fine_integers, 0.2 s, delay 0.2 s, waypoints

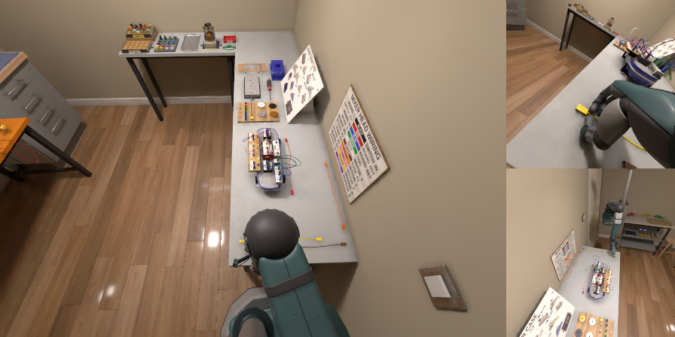R -55 441 -5, -24 3 -97, 12 99 0, 2, tips 17 35 106, 18 59 107, 7 44 74. Base. Head 82 58. Camera -50 241 931, 7 52 -85, 99 -14 0
-5495,44118,-476,-1701,-28914,-160,186,1720,3470,10570,1837,5945,10733,656,4367,7423,0,0,0,14316,10138

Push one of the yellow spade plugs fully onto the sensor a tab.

-5821,44170,-445,-1725,-28900,-168,235,1723,3426,10612,1830,5967,10747,654,4366,7432,3,0,6,14222,10130
